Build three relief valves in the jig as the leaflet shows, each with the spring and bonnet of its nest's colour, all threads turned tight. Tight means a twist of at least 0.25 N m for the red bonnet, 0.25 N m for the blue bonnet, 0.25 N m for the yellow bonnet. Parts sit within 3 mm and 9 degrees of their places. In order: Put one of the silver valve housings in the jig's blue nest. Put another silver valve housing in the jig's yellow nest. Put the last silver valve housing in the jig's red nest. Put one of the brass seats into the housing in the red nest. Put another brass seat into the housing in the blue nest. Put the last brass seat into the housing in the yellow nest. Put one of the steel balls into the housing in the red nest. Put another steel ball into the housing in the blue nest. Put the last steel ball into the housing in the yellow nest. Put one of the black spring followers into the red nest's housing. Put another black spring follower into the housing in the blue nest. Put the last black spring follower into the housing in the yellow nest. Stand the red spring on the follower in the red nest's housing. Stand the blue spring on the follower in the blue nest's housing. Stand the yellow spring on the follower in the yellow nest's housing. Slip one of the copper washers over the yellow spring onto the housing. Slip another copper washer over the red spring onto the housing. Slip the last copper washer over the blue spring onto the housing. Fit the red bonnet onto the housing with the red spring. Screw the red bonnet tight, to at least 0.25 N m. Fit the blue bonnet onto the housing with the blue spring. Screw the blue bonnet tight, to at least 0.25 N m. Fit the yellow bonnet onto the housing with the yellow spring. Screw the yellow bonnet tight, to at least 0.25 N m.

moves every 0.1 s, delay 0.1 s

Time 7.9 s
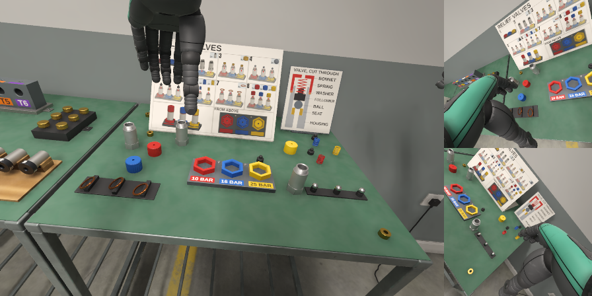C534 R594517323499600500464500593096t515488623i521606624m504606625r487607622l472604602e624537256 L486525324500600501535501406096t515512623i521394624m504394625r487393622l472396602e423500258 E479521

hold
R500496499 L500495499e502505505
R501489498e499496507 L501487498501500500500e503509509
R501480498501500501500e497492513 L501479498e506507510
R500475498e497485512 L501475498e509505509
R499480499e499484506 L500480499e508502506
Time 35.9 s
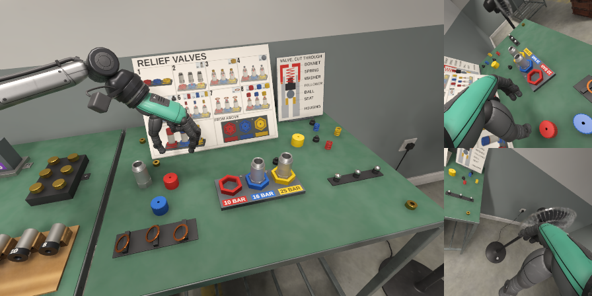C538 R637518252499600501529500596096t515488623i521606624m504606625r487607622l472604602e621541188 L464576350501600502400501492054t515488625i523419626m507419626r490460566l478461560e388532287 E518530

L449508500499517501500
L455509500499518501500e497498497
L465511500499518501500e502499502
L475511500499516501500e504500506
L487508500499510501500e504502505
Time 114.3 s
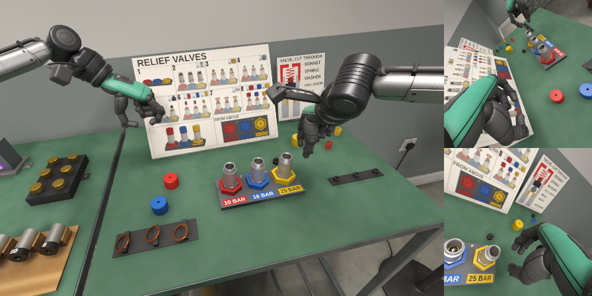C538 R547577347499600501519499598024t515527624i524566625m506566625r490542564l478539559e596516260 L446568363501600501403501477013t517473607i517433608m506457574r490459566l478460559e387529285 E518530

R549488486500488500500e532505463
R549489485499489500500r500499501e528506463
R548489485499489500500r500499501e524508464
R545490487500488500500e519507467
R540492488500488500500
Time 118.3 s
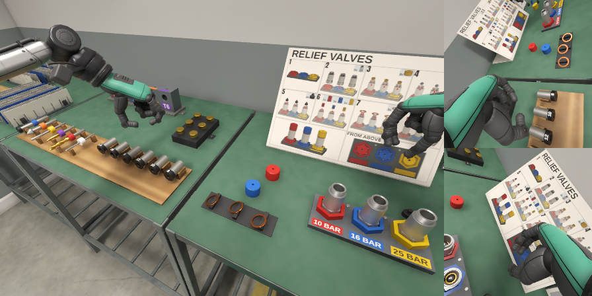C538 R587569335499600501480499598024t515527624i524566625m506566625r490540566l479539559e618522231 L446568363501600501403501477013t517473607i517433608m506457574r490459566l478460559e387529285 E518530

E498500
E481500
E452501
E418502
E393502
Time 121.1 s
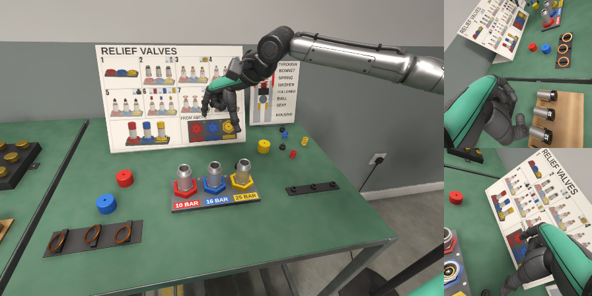C539 R503572368498600500422499563062t515494624i515598625m506543575r490540566l479539559e591524305 L372568300500600501439501421013t517473607i517433608m506457574r490459566l478460559e375529202 E478531

R540519515500499500500t500507500i500488500
R543520516500498500500i500488500
R544521516t500502498i500487500e514508489
R544521516500498499500t500508500i500488500
R543521516t500512500i500488500
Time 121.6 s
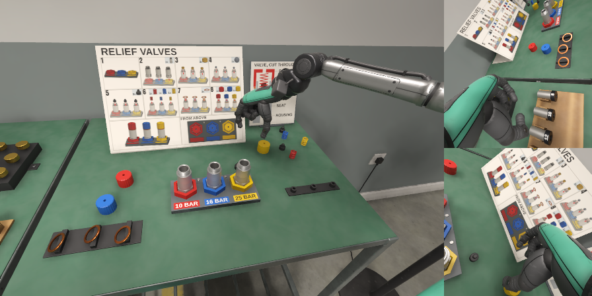C539 R526583376498600500420499560040t515505624i515577625m506543574r490540566l479539559e599530299 L372569300500600501439501421013t517473607i517433608m506457574r490459566l478460559e375530202 E478531

R543522516500499500500t500512500i500495500
R541520516500498500500t500510500i500495500
R538518514t500510500
R532515512500498500500t500499500i500498500
R526512510t500504499i500493498m500500498r500500498l500500499
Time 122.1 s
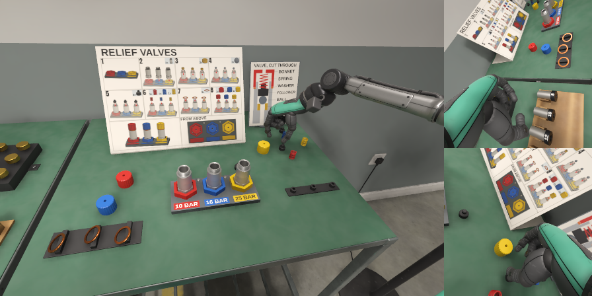C539 R548594385499600500419499558018t515522624i516568626m506543574r490540566l479539559e602535297 L372569300500600501439501421013t517473607i517433608m506457574r490459566l478460559e375530202 E478531

R518509506500499499500t500503500i500499500m500501500r500499500l501500500
R509504503t500505500m500500501r500499500
R502500501t500504501m500500501r500500501l500500501
Rt500503499i500497499r500501500l499500500
Rt500501500i499500500l500499500
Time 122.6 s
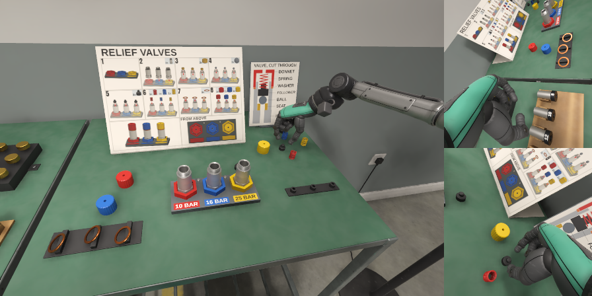C539 R555597387500600500418500557014t515526625i516566625m506543574r490540566l479539560e601537298 L372569300500600501439501421013t517473607i517433608m506457574r490459566l478460559e375530202 E478531

Rl501500500
Rl501500500
R500503499i500501500
R500506498501500501500
R500508498
R500509499
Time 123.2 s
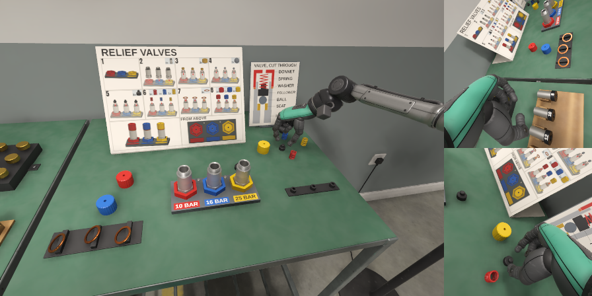C539 R555599387499600501418499557014t515526624i515567625m506543574r490541566l479539560e602537297 L372569300500600501439501421013t517473607i517433608m506457574r490459566l478460559e375530202 E478531

R500507500
R500505500e499499502
Re499497502
hold
hold
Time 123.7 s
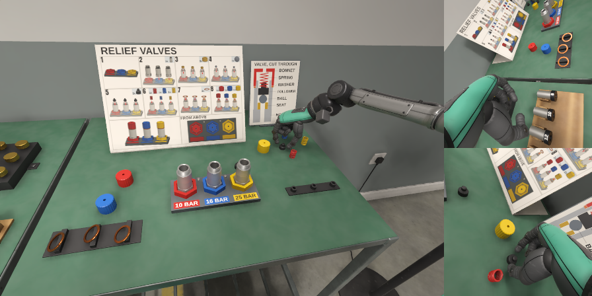C539 R555601386499600501418499557014t515526624i515567625m506543574r490541566l479539560e602537297 L372568300500600501439501421013t517473607i517433608m506457574r490459566l478460559e375530202 E478531

hold
Rt500503500i500498500
R501501500t500505500i500495500
Rt500505500
Rt500505500i501495500
Rt500504500i501495500
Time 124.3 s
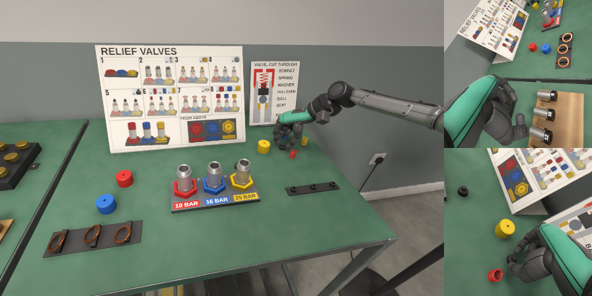C539 R555602386499600501418499557007t515530624i515563625m506543574r490541566l479539560e602537297 L372568300500600501439501421013t517473607i517433608m506457574r490459566l478460559e375529202 E478531

Rt499504500i500495500
Rt499505500i500495500
Rt500503500i500499500
Rt501505498i501495498
Rt501508497i502491497m500500497r500500497l500500498
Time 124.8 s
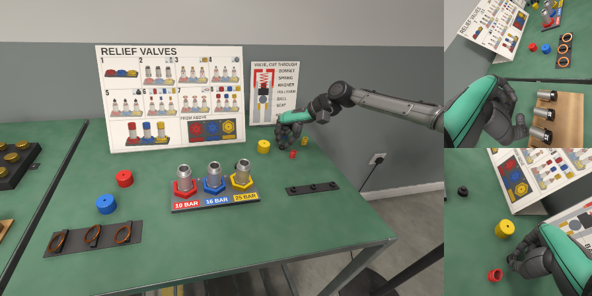C539 R555601386499600501418499557001t515535625i516558626m506543574r490541566l479539560e602537297 L372568300500600501439501421013t517473607i517433608m506457574r490459566l478460559e375529202 E478531

Rt501510496i502489496l500500497
Rt501511496i502489496m500500497r500500497
R499498499m500500497r500500497l501500497
R495486497m500500497
R489474493t501510497m500500497r500500497l501501498
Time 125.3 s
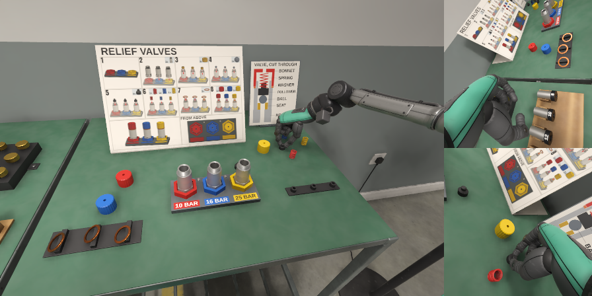C539 R555601386499600501418499557000t515536624i517556625m506544570r490540562l479539556e602537297 L372568300500600501439501421013t517473607i517433608m506457574r490459566l478460559e375529202 E478531

R478469485m500500497r500500497l500500498
R469470478
R462475474m500500497r499501497l500500498
R458480472500499501500
R457484471
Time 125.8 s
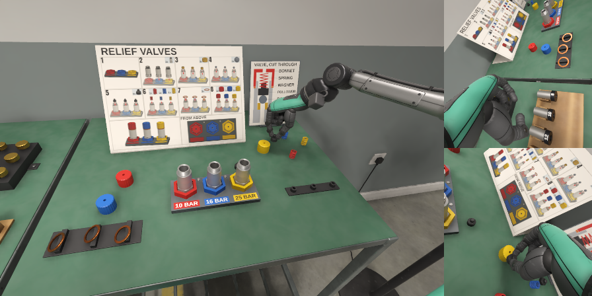C539 R541587377499600501418499557000t515536624i517556625m507544566r490540558l479539553e605533294 L372568300500600501439501421013t517473607i517433608m506457574r490459566l478460559e375529202 E478531

R456486470500500501500t502511497m500501498r500501499l500501499e499493501
R455488469e496492504
R455490469500500501500e493493507
R455493469500500501500r500501499l500501499e491494509
R455493469e488492511
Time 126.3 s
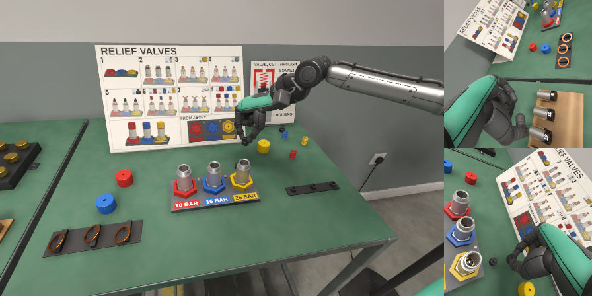C539 R517580361497600501417497556000t515536624i517556625m507545563r490542557l478541551e603530295 L372568300500600501439501421013t517473607i517433608m506457574r490459566l478460559e375529202 E478531

R454494469500500501500
R455495470
R458497471500500501500
R462498474
R469500479500500501500e481493512
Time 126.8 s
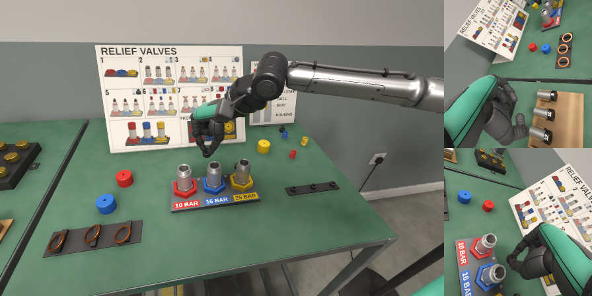C539 R492577345496600502417496556000t515536624i517556625m507545563r490542556l478541551e594526303 L372568300500600501439501421013t517473607i517433608m506457574r490459566l478460559e375529202 E478531

R477501484e484493509
R487501491
R496500497500500501500
hold
hold
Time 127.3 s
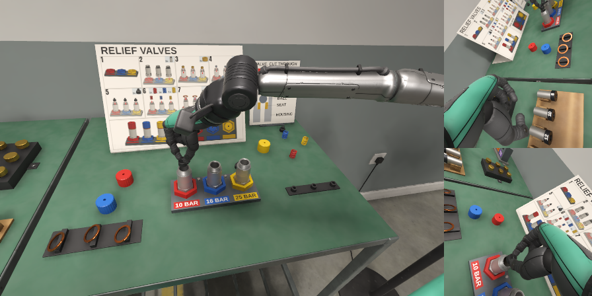C539 R481577338495600502417495556000t515536624i517556625m507545563r490542556l478541551e587524307 L372568300500600501439501421013t517473607i517433608m506457574r490459566l478460559e375529202 E478531

R501502500
R501505500t503510496
R500505500501500499500
R500504500
R500505500500500500500
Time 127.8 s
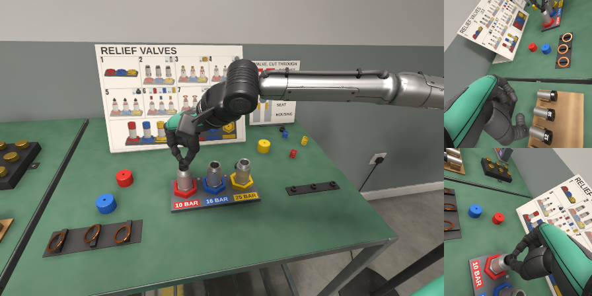C539 R482578338495600503417495556000t516536624i517556625m507545563r490542556l478541551e587524307 L372568300500600501439501421013t517473607i517433608m506457574r490459566l478460559e375529202 E478531

R500505500
R501504500
R501503500
R500502500
R500502500
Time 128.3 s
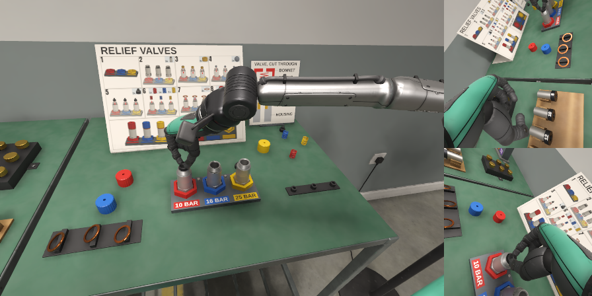C539 R482581338496600503417495556000t516536624i517556625m507545563r490542556l478541551e587525307 L372568300500600501439501421013t517473607i517433608m506457574r490459566l478460559e375529202 E478531

hold
hold
hold
Rt501505499i500495499
Rt499500500i500499500
Rt500499500i500501500
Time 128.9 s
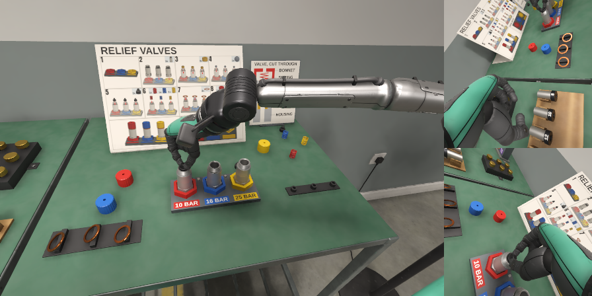C539 R482582338496600502417495556000t516536624i517557625m507545563r490542556l478541551e587525307 L372568300500600501439501421013t517473607i517433608m506457574r490459566l478460559e375529202 E478531

Rt500499500i500501500
Rt501498500i500502500
Rt501497500i500503500
Rt500495500i499506500m500500502r500500503l500499503
Rm500499507r500499503
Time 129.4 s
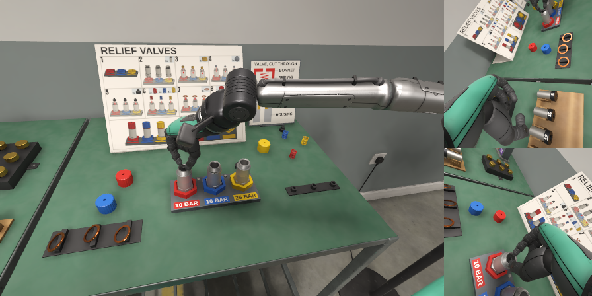C539 R482582338495600503417495556004t516533624i517559626m507545563r490542556l478541551e587525307 L372568300500600501439501421013t517473607i517433608m506457574r490459566l478460559e375529202 E478531

Rt499498500m500500505r500498507l501498506
Rt499499500m500500503r500500504l501499503
Rm500500502r500499503
Rr500500502l500500502
Rm500500502
Rm500500502r500500502
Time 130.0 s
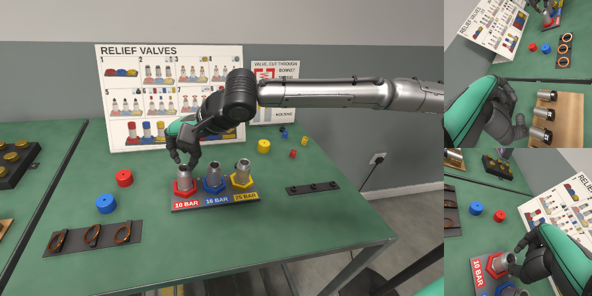C539 R482582338496600503417495556010t515529624i516564626m507544570r490541563l478539557e587525307 L372568300500600501439501421013t517473607i517433608m506457574r490459566l478460559e375529202 E478531

Rm500500502r500500502l500500502
R504495502t500498500i500502499m500500502
R511486507500500499500m499500502
R521483514499500499500i499502500
R531489521499500499500m500500501l501500500
R537499526m500500501e521505486
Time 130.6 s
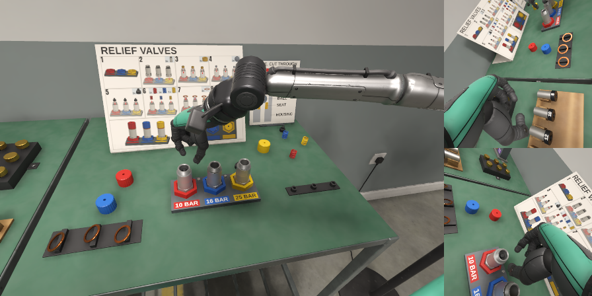C539 R487577341496600502417496556013t515527624i516566625m506544573r490541566l478539559e590525305 L372568300500600501439501421013t517473607i517433608m506457574r490459566l478460559e375529202 E478531

R540506528499500499500e521506485
R540513528e517508487
R538519527
R533525523500500499500
R526529518
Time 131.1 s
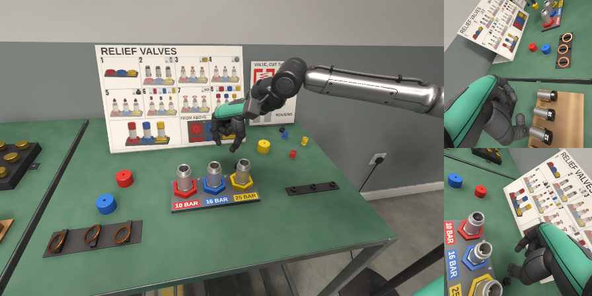C539 R508582356497600501417497556013t515527624i515567625m506544574r490541566l479539559e600529298 L372568300500600501439501421013t517473607i517433608m506457574r490459566l478460559e375529202 E478531

R517529512499500499500
R510527506
R504519502500500499500
hold
R500501500
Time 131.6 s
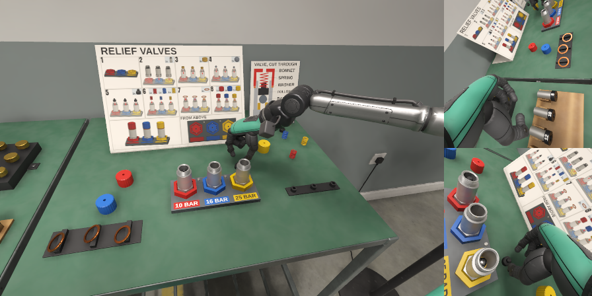C539 R517596361499600500417499556013t515527624i515567625m506544574r490541566l479539559e602534297 L372568300500600501439501421013t517473607i517433608m506457574r490459566l478460559e375529202 E478531

hold
hold
R500503500
R499506500
R499508500499501500500
R500509500
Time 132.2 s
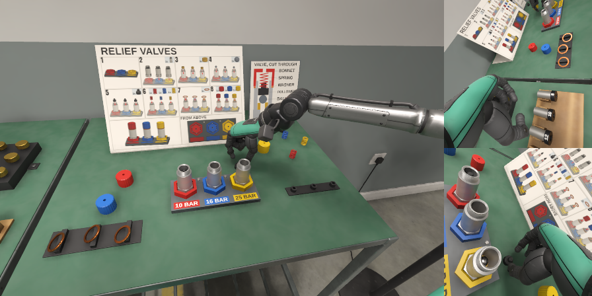C539 R516598362499600500417499556013t515527624i515567625m506544574r490541566l479539559e601534298 L372568300500600501439501421013t517473607i517433608m506457574r490459566l478460559e375529202 E478531

R500507500500500500500
R500504500
hold
hold
hold
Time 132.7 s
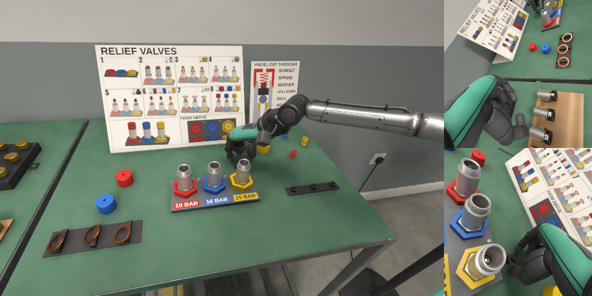C539 R516601362499600500418500557013t515527624i515567625m506544574r490541566l479539559e601535298 L372568300500600501439501421013t517473607i517433608m506457574r490459566l478460559e375529202 E478531

R500500499t500504500i501495500
R500501499
Ri500494500
Rt500503500i500495500
Rt500503500i500495500
Rt500503500i501494500
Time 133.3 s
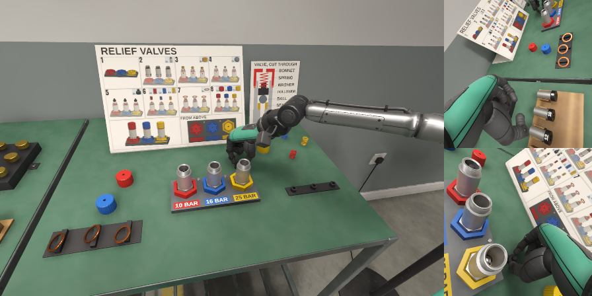C539 R516601362499600500418500557005t515532624i516560626m506544574r490541566l479539559e601535298 L372568300500600501439501421013t517473607i517433608m506457574r490459566l478460559e375529202 E478531

Rt500503500i501494500
Rt500504500i500499499
Rt500502499i501495498
Rt500506498i501491497m500500498r500500498l500500498
Rt501508497i502489496m500500497r500500497
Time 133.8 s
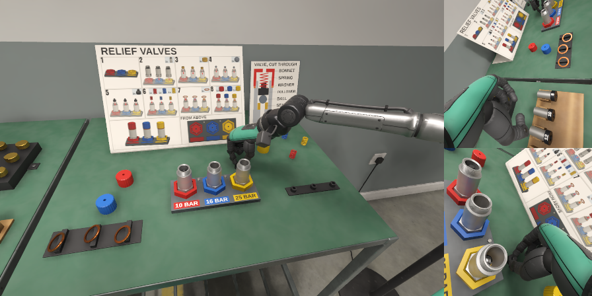C539 R516601362499600500418500557001t515534624i516556625m506544574r490541566l479539559e601535298 L372568300500600501439501421013t517473607i517433608m506457574r490459566l478460559e375529202 E478531

Rt501511497i502489496m500500497l501500497
R500498499m500500497r500500497
R499486498t501512497m500500497r500500497l501500498
R497473497501500501500m500500497l500500498e503491497
R493463492m500500497r500500497l500500498
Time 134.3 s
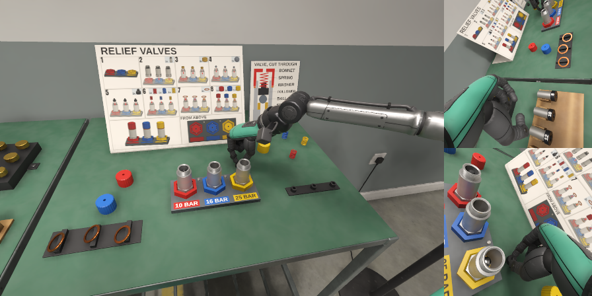C539 R516597361499600500418499557000t515534624i517554625m506544569r490541561l479539555e601534298 L372568300500600501439501421013t517473607i517433608m506457574r490459566l478460559e375529202 E478531

R488460485
R482462478m500500497r499501497l500501498
R477467474500500501500
R475475472t502511496m500500497l500501498
R476485472501500501500
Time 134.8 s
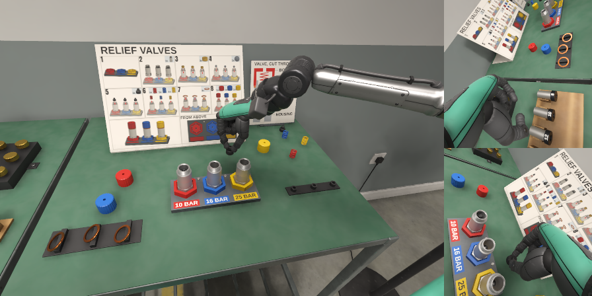C539 R507578351497600501418497557000t515535624i517554625m506544565r490541557l479540552e602529297 L372568300500600501439501421013t517473607i517433608m506457574r490459566l478460559e375529202 E478531

R480496476m500501498r500501499l500501499
R485503483500499501500
R492504491
R498502497
hold
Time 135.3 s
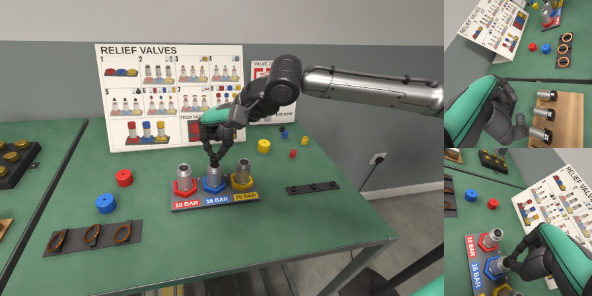C539 R498577341496600501417496556000t515535624i517554625m506545563r490542556l478541551e600528298 L372568300500600501439501421013t517473607i517433608m506457574r490459566l478460559e375529202 E478531

hold
R501502500
R501504500500501500500e499498500
R501505500e499498500
R500504500
R500506500
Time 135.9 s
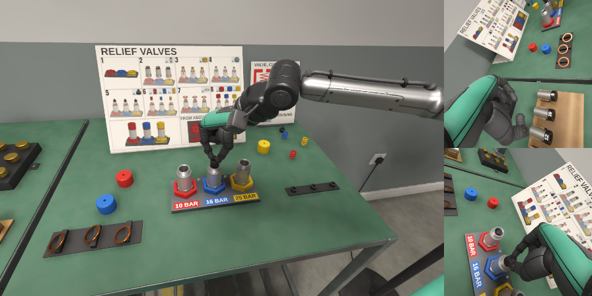C539 R499579341496600501418496557000t515535624i517554625m506545563r490542556l478541551e600528298 L372568300500600501439501421013t517473607i517433608m506457574r490459566l478460559e375529202 E478531

R500505500
R500504500
R500503500
R500503500
R500502500
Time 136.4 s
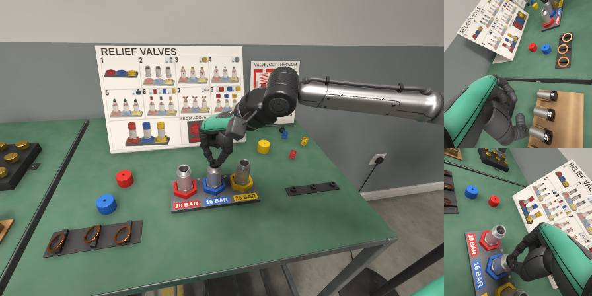C539 R499581341496600501418496557000t515535624i517554625m506545563r490542556l478541551e600529299 L372568300500600501439501421013t517473607i517433608m506457574r490459566l478460559e375529202 E478531

hold
hold
R500500499t502508498i501493498r500501499
Rt501503499i500498499r500501500
Rt500499500i500500499r500499500
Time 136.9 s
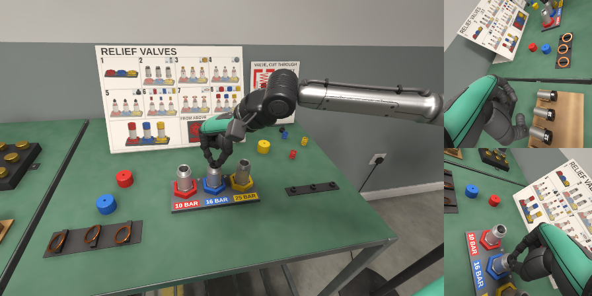C539 R499582341496600501418496557000t516535624i517555625m506545563r490542556l478541551e600529299 L372568300500600501439501421013t517473607i517433608m506457574r490459566l478460559e375529202 E478531

Rt500498500i500501500r500499500
Rt500498500i500502500
Rt500498500i500502500
Rt500495500i499507500m500500502r500500502l500499501
Rt500496500i499507500m500501504r500499504l501498503
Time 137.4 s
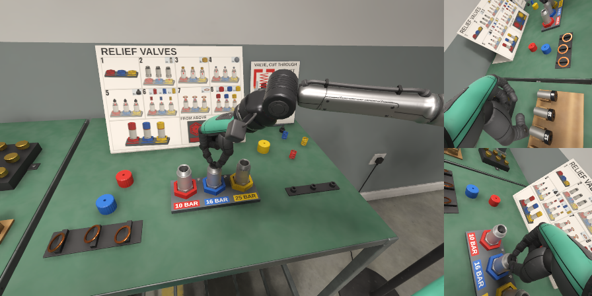C539 R499582341496600501418496557004t515532624i517557625m506545563r490542556l478541551e600529299 L372568300500600501439501421013t517473607i517433608m506457574r490459566l478460559e375529202 E478531

Rt500499500i499506500m500500505r500499503l501498505
Ri499503500m500498507r500499506l500500504
Rl500500502
Rm500499504r500500504l500500502
Rm500500502r500500502
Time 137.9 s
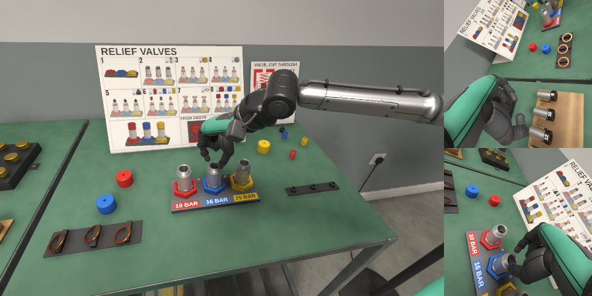C539 R499582341496600501418496557010t515529624i516565625m506543571r490540563l478540556e600529299 L372568300500600501439501421013t517473607i517433608m506457574r490459566l478460559e375529202 E478531

Rm500500502r500500502l500500502
hold
R502499502t500498500i500502500l501500502
R510497511500501500500
R519495522500503500500
R528497531500504500500
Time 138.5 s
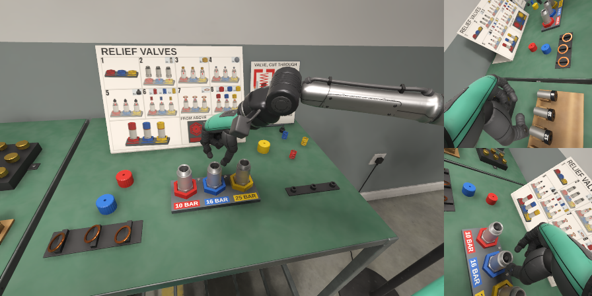C539 R502581345496600502419496558012t515528624i516566625m506543574r490540566l479539560e601529298 L372569300500600501439501421013t517473607i517433608m506457574r490459566l478460559e375529202 E478531

R533500537499504499500
R535502541499504499500
R536503542500504499500e501500499
R537504542500504499500e500499500
R536505542500504500500e498501502
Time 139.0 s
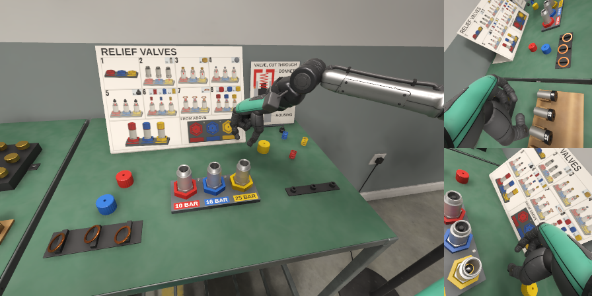C539 R520582366497600501423498564013t515527624i516567625m506543574r490540566l479539560e603531296 L372569300500600501439501421013t517473607i517433608m506457574r490459566l478460559e375530202 E478531

R536506542500504500500e496502504
R536506542501504499500
R536508541501504499500
R535509541500504499500
R535510541500504499500
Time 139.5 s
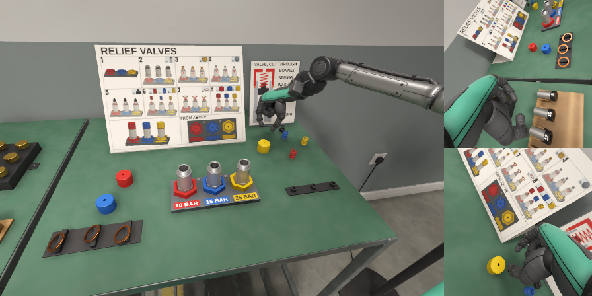C539 R540586388498600501428498569013t515527624i516567625m506543574r490540566l479539560e600532299 L372568300500600501439501421013t517473607i517433608m506457574r490459566l478460559e375529202 E478531

R535512541500504500500
R533514538500504500500
R528514533500504499500
R522515526501504499500
R515516518501504499500
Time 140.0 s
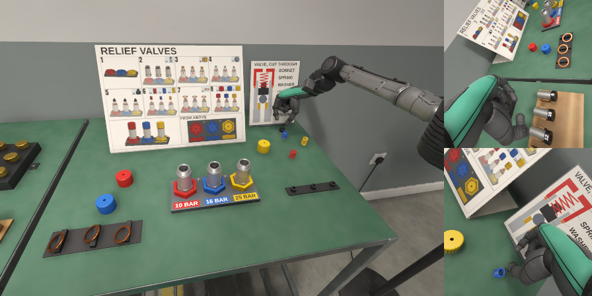C539 R558592408499600500433499574013t515527624i516567625m506543574r490540566l479539560e586536309 L372568300500600501439501421013t517473607i517433608m506457574r490459566l478460559e375529202 E478531

R508510509
hold
hold
hold
R500500500
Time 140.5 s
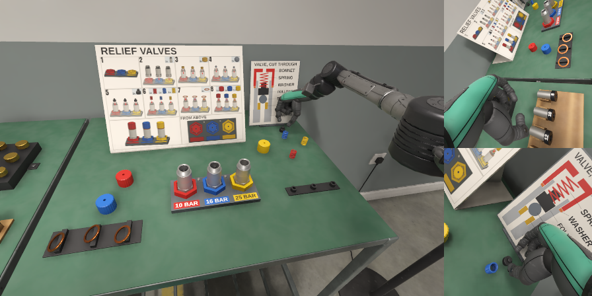C539 R561596412500600500435499576013t515527624i516567625m506543574r490540566l479539560e578540312 L372568300500600501439501421013t517473607i517433608m506457574r490459566l478460559e375529202 E478531

R500501500
R500503500
R500506500
R500508499
R500509499
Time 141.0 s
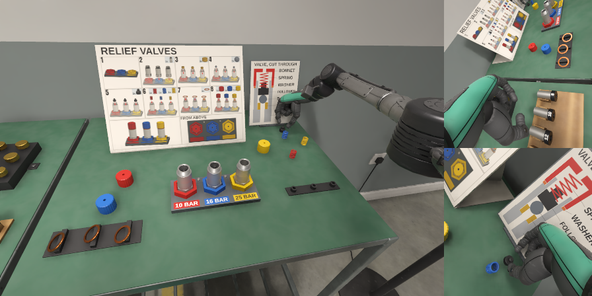C539 R561598412500600501435499576013t515527624i516567625m506543574r490540566l479539560e578540312 L372568300500600501439501421013t517473607i517433608m506457574r490459566l478460559e375529202 E478531

R500507500
R500504500
hold
R500500500
hold
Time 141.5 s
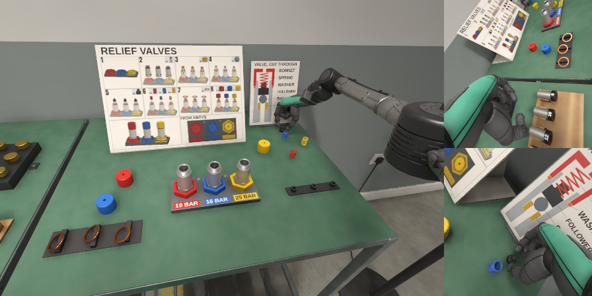C539 R561601412500600501435499576013t515527624i516567625m506543574r490540566l479539560e577542312 L372568300500600501439501421013t517473607i517433608m506457574r490459566l478460559e375529202 E478531

hold
Rt500502500i500498500
R499501500t500504500i500496500
Rt500504500i500496500
Rt500504500i500495500
Rt500503500i500495500
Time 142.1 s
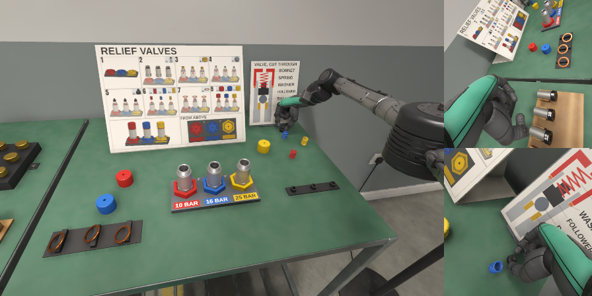C539 R561601412500600501435499576007t515531624i516563625m506543574r490540566l479539560e577542313 L372568300500600501439501421013t517473607i517433608m506457574r490459566l478460559e375529202 E478531

Rt499503500i500495500
Rt499503500i500495500
Rt500504500i501495500
Rt500504500i500499500
Rt501503499i501496498
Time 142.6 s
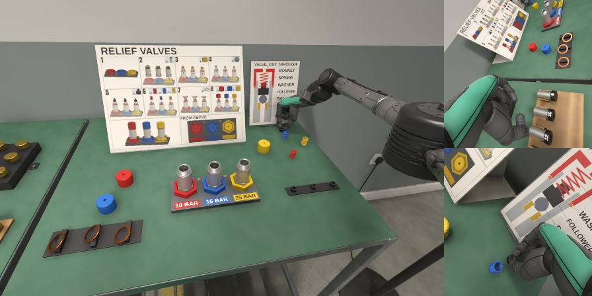C539 R561601412500600501435499576001t515534625i516557626m506543574r490540566l479539560e577542313 L372568300500600501439501421013t517473607i517433608m506457574r490459566l478460559e375529202 E478531

Rt501506498i501492497m500500498r500500498l500500498
Rt501509497i502489496m500500497r500500497
R500497499500499500500t501511496i502489496m500500497r500500497l501500497
R499485497500494500500m500500497r500500497
R496472494500488500500m500500497r500500497l501500498
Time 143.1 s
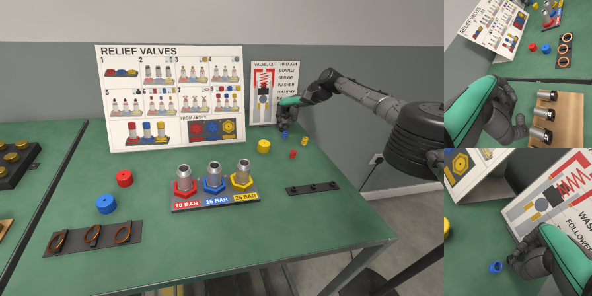C539 R561600411500600500434500575000t515536624i517556625m506543571r490540563l479539557e577542313 L372568300500600501439501421013t517473607i517433608m506457574r490459566l478460559e375529202 E478531

R490463487500485500500t501507498i501493498m500500497r500500497l500500498e509481496
R486462478500484500500t501505499i501494498m500500497r500500497l500500498e524478488
R482466468500484501500t501504499i500495499m500500497r500501498l500500498
R477472461500485501500t501506498i500494498m500501498l500501498
R474478457500485501500t501507498i501493498m500501498r499501499
